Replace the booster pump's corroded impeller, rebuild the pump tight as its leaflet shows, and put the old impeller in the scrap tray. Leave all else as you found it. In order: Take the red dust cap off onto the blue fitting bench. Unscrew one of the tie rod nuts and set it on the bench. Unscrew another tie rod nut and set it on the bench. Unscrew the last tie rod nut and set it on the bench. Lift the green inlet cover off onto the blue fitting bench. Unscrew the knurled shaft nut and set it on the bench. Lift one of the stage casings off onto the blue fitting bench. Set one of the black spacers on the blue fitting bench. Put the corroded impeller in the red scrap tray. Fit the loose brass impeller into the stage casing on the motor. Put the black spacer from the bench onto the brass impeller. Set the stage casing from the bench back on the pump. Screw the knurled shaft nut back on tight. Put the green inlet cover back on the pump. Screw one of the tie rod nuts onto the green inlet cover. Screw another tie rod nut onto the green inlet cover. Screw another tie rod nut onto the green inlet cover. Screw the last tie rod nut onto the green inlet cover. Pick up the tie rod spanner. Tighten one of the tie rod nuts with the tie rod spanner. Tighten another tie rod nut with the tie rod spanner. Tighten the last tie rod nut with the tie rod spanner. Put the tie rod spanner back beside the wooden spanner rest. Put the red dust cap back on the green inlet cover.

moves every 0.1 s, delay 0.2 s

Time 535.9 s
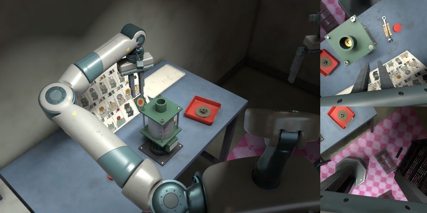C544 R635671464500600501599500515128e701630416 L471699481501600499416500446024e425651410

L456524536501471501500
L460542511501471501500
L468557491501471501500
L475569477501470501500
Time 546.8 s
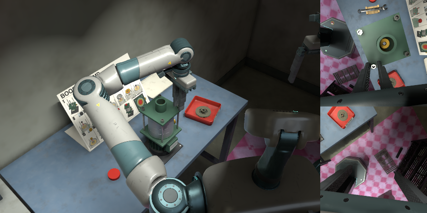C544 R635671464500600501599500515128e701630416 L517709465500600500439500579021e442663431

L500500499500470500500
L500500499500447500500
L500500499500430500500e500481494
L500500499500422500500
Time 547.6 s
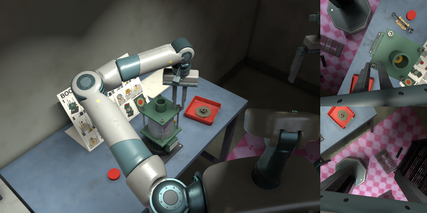C544 R635671464500600501599500515128e701630416 L517708465500600500403500478021e442654428

L500500499500417499500e501480492
L500500499500417500500
L500501499500418500500
L500501499500418500500e502478491
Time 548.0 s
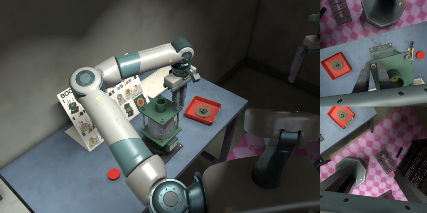C544 R635671464500600501599500515128e701630416 L517708465500600500444500417021e442648426

L499501499501417499500
L499500499501416499500
L499500498501415500500e505476490
L500500499500414499500
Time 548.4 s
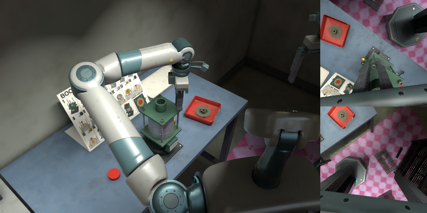C544 R635671464500600501599500515128e701630416 L517709465500600501537500407021e443642423

L500500499500413499500
L500500499500413499500e508475490
L500500499500413500500
L500500499500414500500e512471489
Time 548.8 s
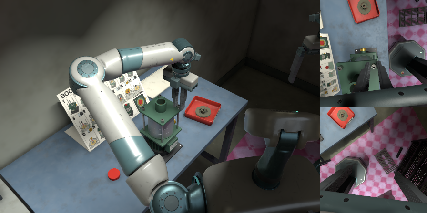C544 R635671464500600501599500515128e701630416 L517709465500600500592500460021e445635421

L500501499500414500500
L499501499500414500500
L499501499500419500500e514472488
L499500499501428500479
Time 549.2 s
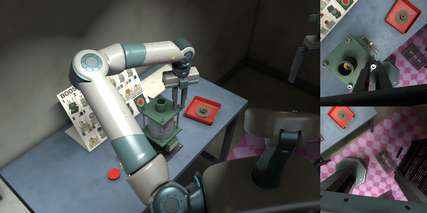C544 R635671464500600501599500515128e701630416 L517709465500600500588500547021e448627417

L500500499501447500500
L500500499501468500500
hold
L500500499500495500500
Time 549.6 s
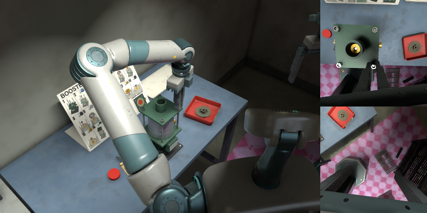C544 R635671464500600501599500515128e701630416 L517709465500600500541500591014e452620414

L500500499500516500500
L500500499500542500500
L500500499500565500500
L500500499500578500500e486526511
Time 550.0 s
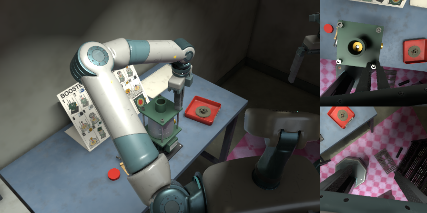C544 R635671464500600501599500515128e701630416 L517709465500600500558500582014e451621415

L500500499500583500500
L500500499500585500500
L500500499500586500500e489527511
L500500499500586500500
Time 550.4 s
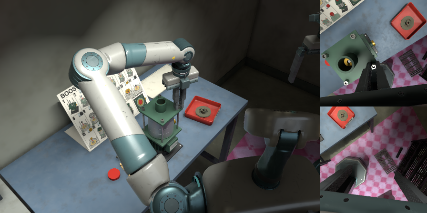C544 R635671464500600501599500515128e701630416 L517709465500600500599500510014e447629418

L500500499500586500500
L500500499500586500500e493524510
L499500499500587500500
L499500499500587500500
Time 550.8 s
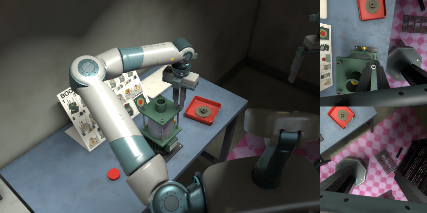C544 R635671464500600501599500515128e701630416 L517709465500600500570500429014e444638422

L499500499501586500500e495522508
L499500499501584500500
L499500499501583501500
L499500499501583501500e499519508
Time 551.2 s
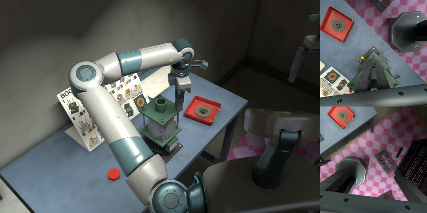C544 R635671464500600501599500515128e701630416 L517709465500600500500500400014e442645424

L499500500500583501500
L499500500500582501500
L499500500500582501500e500517507
L499500500500582500500
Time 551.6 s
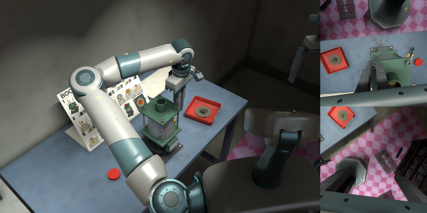C544 R635671464500600501599500515128e701630416 L517709464500600500424500435014e442651427

L499500500501582500500
L499500500501582501500e501515506
L499500500501580501500
L500500500501574501500
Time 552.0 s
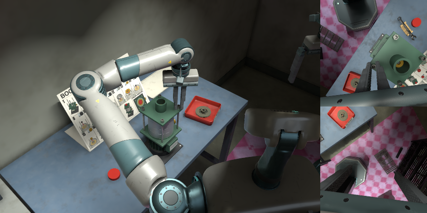C544 R635671464500600501599500515128e701630416 L517709464500600500401500514014e441657429

L500500500501562501500
L500500500501542500500
hold
hold
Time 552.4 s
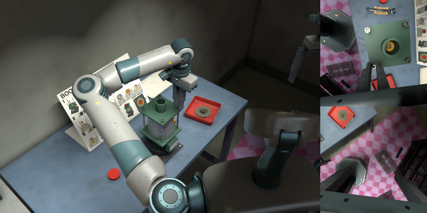C544 R635671464500600501599500515128e701630416 L517709464500600500435500576014e442661430

hold
hold
hold
L500500500500500500510
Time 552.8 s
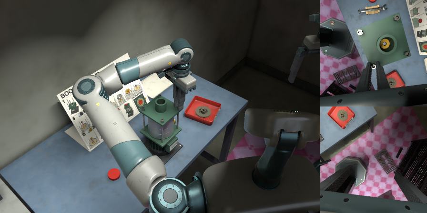C544 R635671464500600501599500515128e701630416 L517709464500600500439500580014e442662430

L500500500500500500508
hold
hold
L500501498500493500500e499488496
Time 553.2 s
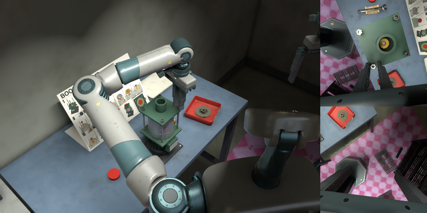C544 R635671464500600501599500515128e701630416 L517709465500600500440500580022e442661430

L500501498500471500500e499477492
L500500499500448500500
L500500499501431500500e500472490
L500500499500423500500
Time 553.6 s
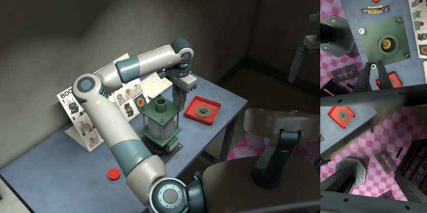C544 R635671464500600501599500515128e701630416 L517709465500600500424500565022e442657429

L500500499500420499500
L499500499500418499500e501480492
L499500499500417499500
L499500499500417500500
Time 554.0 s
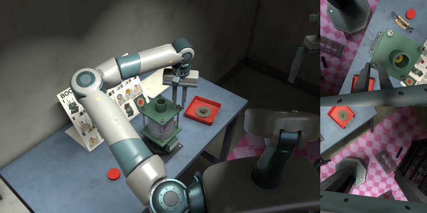C544 R635671464500600501599500515128e701630416 L517709465500600500400500490022e442650427

L500500499500420500500
L500500499500423500500
L500501499500424499500
L500501499501421499500
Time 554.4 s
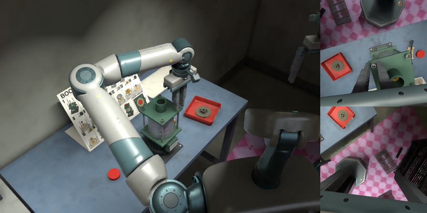C544 R635671464500600501599500515128e701630416 L517709465500600500441500419022e443645425

L500501499501418499500
L500500498501416500500e505478491
L500500498500414500500
L500500499500414499500e508473489
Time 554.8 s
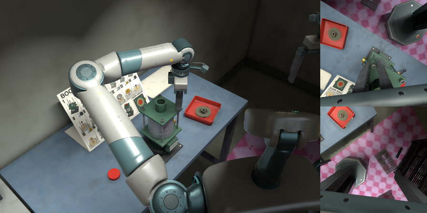C544 R635671464500600501599500515128e701630416 L517709465500600500520500402022e443640423

L499500499500413499500
L499500499500414499500
L499500499500414500500e511473489
L500500499500414500500
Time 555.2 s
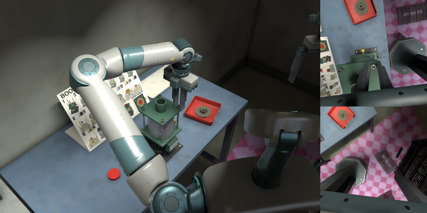C544 R635671464500600501599500515128e701630416 L517709465500600500589500454022e446633419

L500500499500413500500
L500500499501413500500e516470487
L500501499501417500500
L500501499501425500500
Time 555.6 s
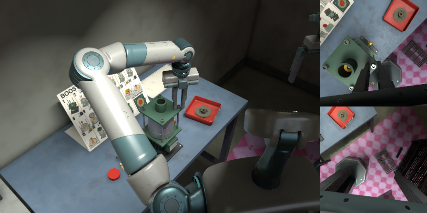C544 R635671464500600501599500515128e701630416 L517709465500600500591500541022e449625416

L499500499500441500479
L499500499500462500500e510485493
hold
hold
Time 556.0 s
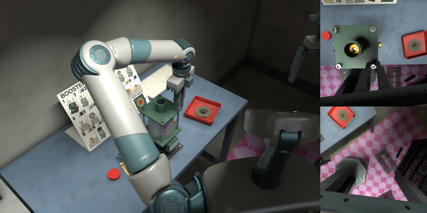C544 R635671464500600501599500515128e701630416 L517709464500600500545500589014e454618413

L499500499500509500500
L499500499500534500500
L499500499500558500500
L499500499500575500500e483526512
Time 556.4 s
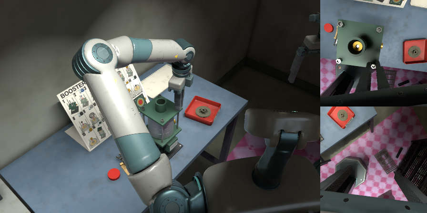C544 R635671464500600501599500515128e701630416 L517709464500600500554500584014e454618413

L499500500500582500500
L499500500500585500500
L500500500500586500500e486528512
L500500500500586500500
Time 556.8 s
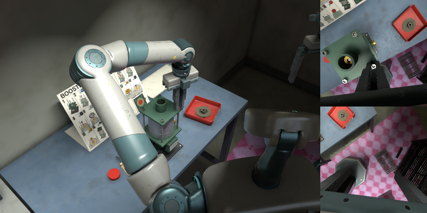C544 R635671464500600501599500515128e701630416 L517709464500600500599500517014e449626417

L500500500500586500500
L500500500501586500500e490526510
L500500500501586500500
L500500500501587500500
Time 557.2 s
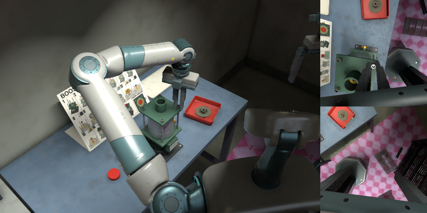C544 R635671464500600501599500515128e701630416 L517709464500600500582500442014e445634420

L500500500500587500500e494523509
L500500500500587500500
L500500499500586500500
L500500499500584500500e497521508
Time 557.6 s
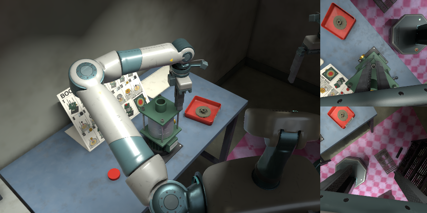C544 R635671464500600501599500515128e701630416 L517709465500600500494500400014e443642423

L500500499501583500500
L500500499501583500500
L500500499501583500500e498519507
L500500499500583500500
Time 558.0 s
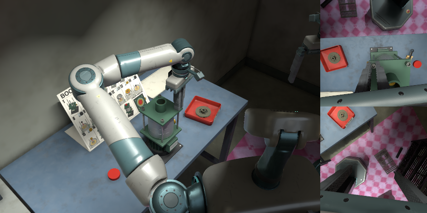C544 R635671464500600501599500515128e701630416 L517709465500600500420500440014e442648426

L500500499500582501500
L500500499500582501500e500517507
L500500499501581501500
L500500499501575500500
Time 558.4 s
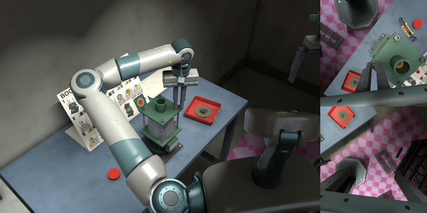C544 R635671464500600501599500515128e701630416 L517709465500600500402500521014e442654428

L499500499501566500500e500512504
L499500499500546500500
hold
hold
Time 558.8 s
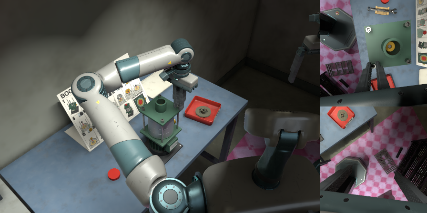C544 R635671464500600501599500515128e701630416 L517709465500600500432500573014e442658429

hold
hold
hold
L499500499500500500510
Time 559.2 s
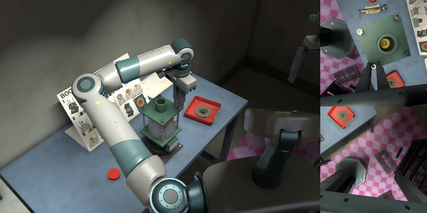C544 R635671464500600501599500515128e701630416 L517709465500600500439500580014e442659429

L499500499500500500507
hold
hold
L500501499500496500500e501495499
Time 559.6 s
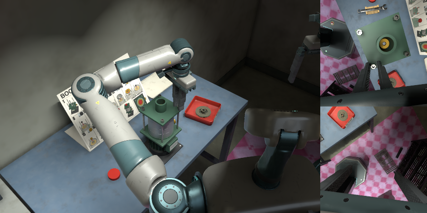C544 R635671464500600501599500515128e701630416 L517709465500600500440500580021e441659429

L500501499500476500500e501481494
L500501499500453500500
L500500499500433500500e500473490
L500500498500423500500
